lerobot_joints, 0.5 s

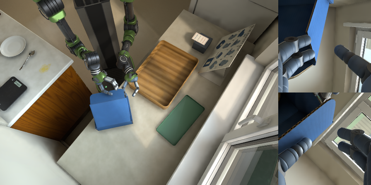R joints -24 1 129 -21 -90 -46, 568 -21 1045, 77 52 -37, -18 73 66, 39, tips 0 -29 145, 12 27 147, -12 28 147. L joints -25 -10 112 -72 -48 -32, 597 75 976, 92 -34 -19, 37 93 9, 32, tips 0 24 145, 12 -29 148, -12 -22 147. Torso joints 613. Base. Camera 1046 45 2120, -36 8 -93, 28 96 -3
{"right_j1.pos": -24.2, "right_j2.pos": 1.4, "right_j3.pos": 129.2, "right_j4.pos": -20.7, "right_j5.pos": -89.8, "right_j6.pos": -45.8, "right_grip.pos": 31, "right_thumb_x.pos": 0.0, "right_thumb_y.pos": -28.5, "right_thumb_z.pos": 145.2, "right_index_x.pos": 11.5, "right_index_y.pos": 27.3, "right_index_z.pos": 146.9, "right_middle_x.pos": -11.5, "right_middle_y.pos": 27.6, "right_middle_z.pos": 146.7, "left_j1.pos": -25.2, "left_j2.pos": -10.1, "left_j3.pos": 112.0, "left_j4.pos": -71.5, "left_j5.pos": -47.5, "left_j6.pos": -32.3, "left_grip.pos": 25, "left_thumb_x.pos": 0.0, "left_thumb_y.pos": 23.6, "left_thumb_z.pos": 145.5, "left_index_x.pos": 11.5, "left_index_y.pos": -28.5, "left_index_z.pos": 147.8, "left_middle_x.pos": -11.5, "left_middle_y.pos": -21.8, "left_middle_z.pos": 146.7, "t1.pos": 613.2, "forward.pos": 0.0, "left.pos": 0.0, "turn_left.pos": 0.0}

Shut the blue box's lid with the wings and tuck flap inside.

{"right_j1.pos": -24.1, "right_j2.pos": 1.5, "right_j3.pos": 129.1, "right_j4.pos": -20.7, "right_j5.pos": -89.8, "right_j6.pos": -45.8, "right_grip.pos": 32, "right_thumb_x.pos": 0.0, "right_thumb_y.pos": -29.4, "right_thumb_z.pos": 145.7, "right_index_x.pos": 11.5, "right_index_y.pos": 27.4, "right_index_z.pos": 146.9, "right_middle_x.pos": -11.5, "right_middle_y.pos": 28.2, "right_middle_z.pos": 146.6, "left_j1.pos": -7.8, "left_j2.pos": 1.2, "left_j3.pos": 109.0, "left_j4.pos": -18.7, "left_j5.pos": -49.2, "left_j6.pos": -74.4, "left_grip.pos": 36, "left_thumb_x.pos": 0.0, "left_thumb_y.pos": 33.8, "left_thumb_z.pos": 145.5, "left_index_x.pos": 11.5, "left_index_y.pos": -33.9, "left_index_z.pos": 145.5, "left_middle_x.pos": -11.5, "left_middle_y.pos": -32.8, "left_middle_z.pos": 146.8, "t1.pos": 613.1, "forward.pos": 0.0, "left.pos": 0.0, "turn_left.pos": 0.0}
